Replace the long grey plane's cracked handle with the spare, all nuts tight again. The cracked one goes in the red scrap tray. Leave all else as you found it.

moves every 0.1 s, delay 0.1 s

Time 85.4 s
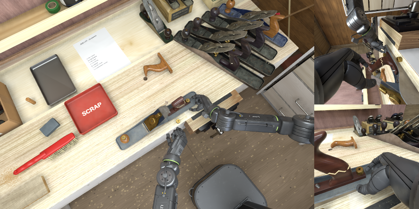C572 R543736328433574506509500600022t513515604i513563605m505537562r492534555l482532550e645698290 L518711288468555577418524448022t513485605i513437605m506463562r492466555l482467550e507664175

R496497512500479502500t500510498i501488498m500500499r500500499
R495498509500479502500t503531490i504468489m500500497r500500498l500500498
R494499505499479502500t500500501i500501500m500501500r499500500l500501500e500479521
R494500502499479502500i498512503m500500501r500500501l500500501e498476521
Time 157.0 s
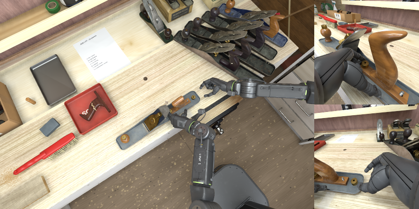C572 R557727341435571473461500592019t513518604i513561606m505537562r491533556l482532550e664675311 L523736317496571570600500505054t513507604i514417606m506463562r491466555l482467550e544697213

Li499499500
Li499496499
hold
Li499499499
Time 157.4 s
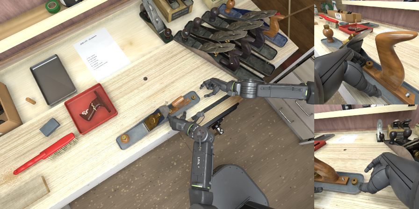C572 R557727340435571473461500592019t513518604i513561606m505537562r491533556l482532550e664675311 L522736315496571570600500505054t513507604i513416606m506463562r491466555l482467550e543698211

L500499499
hold
L499499499
Li500496499
L499499499
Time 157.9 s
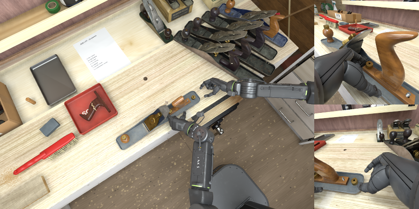C572 R556727340435571473461500592019t513518604i513561606m505537562r491533556l482532550e664675311 L522736316496571570600500505053t513507604i513419606m506463562r491466555l482467550e542697211

hold
hold
L508498493
L515498489e500503494
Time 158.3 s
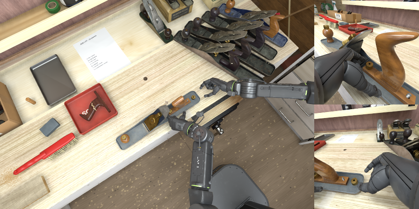C572 R556727340435571473461500592019t513518604i513561606m505537562r491533556l482532550e664675311 L522736316496571570600500505055t513507604i513415605m506463562r491466555l482467550e542697211

L516498494e501502498
L511499503
L505499509
L501499511
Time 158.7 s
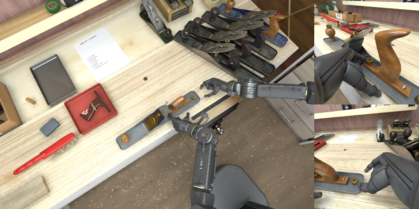C572 R556727340435571473461500592019t513518604i513561606m505537562r491533556l482532550e664675311 L526736315496571570600500505055t513507604i512415605m506463562r491466555l482467550e543698209

L500499510
L501499511501500499500i502503501
L500499512
L496499512i503506502
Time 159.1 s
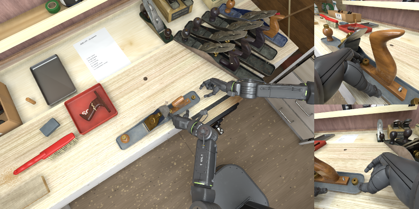C572 R556727340435571473461500592019t513518604i513561606m505537562r491533556l482532550e664675311 L525736318496571570600500506058t513507604i510410603m506463562r491466555l482467550e544697213

L492499501500501500500i504509503
L491499488i503509503
L498499478i502508502
L508499478
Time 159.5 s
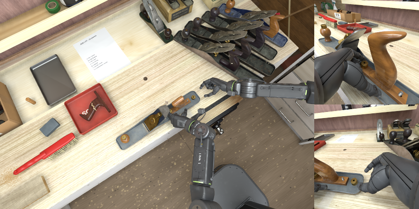C572 R557728341435571473461500592019t513518604i513561606m505537562r491533556l482532550e664675311 L523736318496571570600500505054t513507604i514417605m506463562r491466555l482467550e544697214

L512499488i499500500
L510499501i499499500
L505500509i498497499e503496512
L501500511i499497499
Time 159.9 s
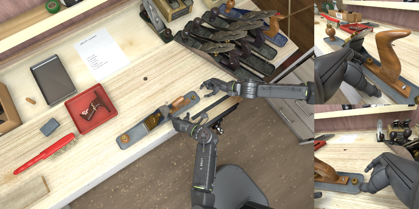C572 R557727340435571473461500592019t513518604i513561606m505537562r491533556l482532550e664675311 L526735314496571570600500505054t513507604i513417605m506463562r491466555l482467550e543699209

L500500511
L501500511i502501501
L499499513
L495499512i503507503
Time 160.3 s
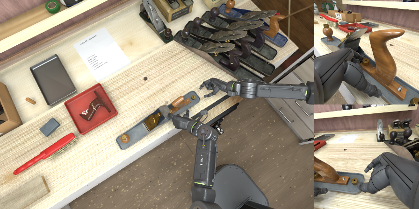C572 R556727340435571473461500592019t513518604i513561606m505537562r491533556l482532550e664675311 L526736318496571570600500506058t513507604i510409603m506463562r491466555l482467550e544697213

L491498501i504509503
L490499487i503510503
L498499478i502508502
L508499478i500504501
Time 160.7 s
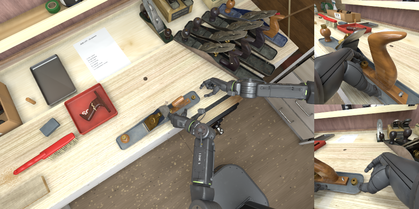C572 R557727341435571473461500592019t513518604i513561606m505537562r491533556l482532550e664675311 L523736318496571570600500505054t513507604i514417605m506463562r491466555l482467550e544697214

L512499489i499499500
L510499501i498498500e503499505
L505500509i499497499e503496512
L501500511
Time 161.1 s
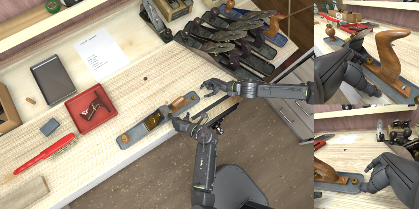C572 R557727340435571473461500592019t513518604i513561606m505537562r491533556l482532550e664675311 L526735314496571570600500505055t513507604i513416605m506463562r491466555l482467550e543699209

L500500510i501500500
L501499511
L499499513i502504502
L496499512i503507503
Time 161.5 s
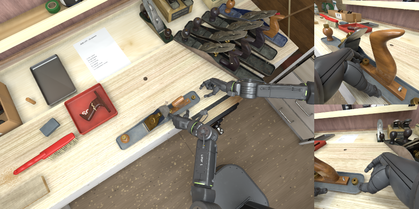C572 R556727340435571473461500592019t513518604i513561606m505537562r491533556l482532550e664675311 L526736318496571570600500506058t513507604i511409603m506463562r491466555l482467550e544697213

L492499501i503509503
L490499487i502510503
L498499478i501508502
L508499478i500505501
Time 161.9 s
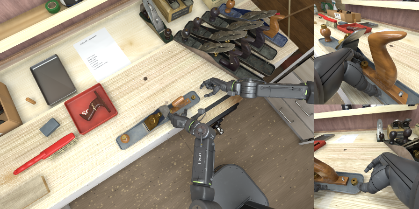C572 R556727340435571473461500592019t513518604i513561606m505537562r491533556l482532550e664675311 L523736319496571570600500505055t513507604i514415605m506463562r491466555l482467550e544697214

L512499489i499500500
L509499501i499499500e502499505
L505500509i499496499
L501500511
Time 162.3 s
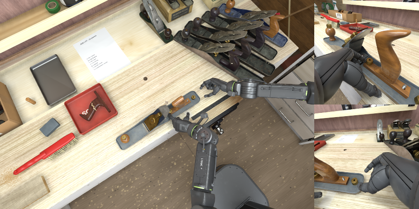C572 R557727340435571473461500592019t513518604i513561606m505537562r491533556l482532550e664675311 L526735314496571570600500505054t513507604i512417605m506463562r491466555l482467550e543699209

L501500511i501499500
L501499511
L499499513i503504502
L495499512i503507503
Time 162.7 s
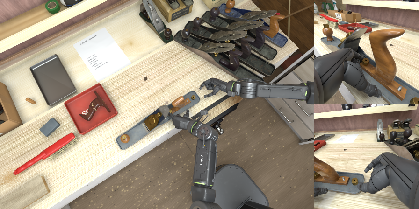C572 R556727340435571473461500592019t513518604i513561606m505537562r491533556l482532550e664675311 L526736318496571570600500506058t513507604i510409603m506463562r491466555l482467550e544698213

L492498502i504509503
L491499488i503510503
L498499478
L508499477i500504501
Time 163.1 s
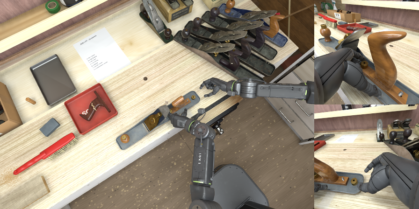C572 R557728341435571473461500592019t513518604i513561606m505537562r491533556l482532550e664675311 L523736318496571570600500505054t513507604i514417606m506463562r491466555l482467550e544697214

L512499488e499503493
L510499501
L505500509i499497499
L501500512i499497499
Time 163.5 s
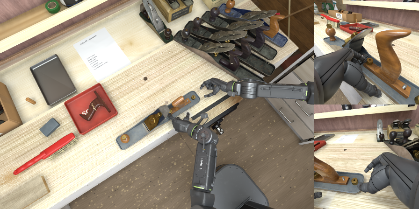C572 R557727340435571473461500592019t513518604i513561606m505537562r491533556l482532550e664675311 L526735314496571570600500505054t513507604i513418606m506463562r491466555l482467550e543698209

L500499511i500499500
L501499512
L499499513
L495499512i503506502
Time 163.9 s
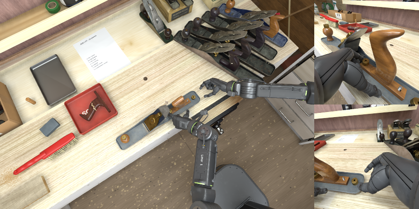C572 R556727340435571473461500592019t513518604i513561606m505537562r491533556l482532550e664675311 L526736318496571570600500506058t513507604i510409603m506463562r491466555l482467550e544698213

L491499501i504509503
L490499488i504509503
L498499478i502507502
L508499478
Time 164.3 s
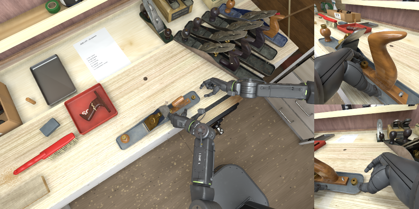C572 R557727341435571473461500592019t513518604i513561606m505537562r491533556l482532550e664675311 L523736318496571570600500505054t513507604i514417605m506463562r491466555l482467550e544697214

L512499488i499499500
L510499501i498498499e503499505
L505500509i498497499e503496512
L501500511
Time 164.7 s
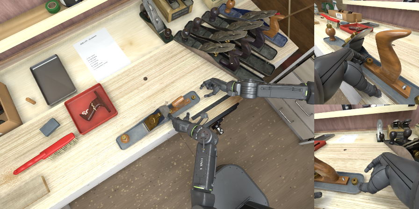C572 R557727340435571473461500592019t513518604i513561606m505537562r491533556l482532550e664675311 L526735314496571570600500505054t513507604i513416605m506463562r491466555l482467550e543699209

L500499510
L501499511i502502501
L499499513
L496500513i503506502
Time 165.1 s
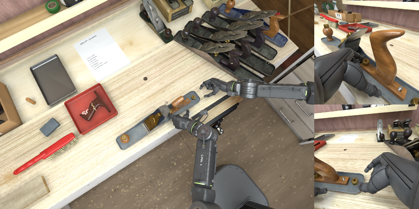C572 R556727340435571473461500592019t513518604i513561606m505537562r491533556l482532550e664675311 L526736317496571570600500506058t513507604i510410603m506463562r491466555l482467550e544697213

L492499501i504508503
L489500488i503509503
L490500484
Li500504501
